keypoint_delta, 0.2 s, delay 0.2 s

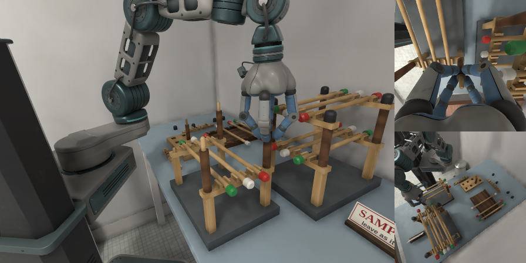R 147 191 435, 2 100 -1, 91 -2 -41, 16, tips 0 -15 157, 18 0 156, 0 20 157, -17 0 157. Base. Camera 431, -4 37 93, 100 10 0

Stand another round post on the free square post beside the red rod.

R503480500471500512519502490t500485500i512500500m500510500r487500500 B500500500
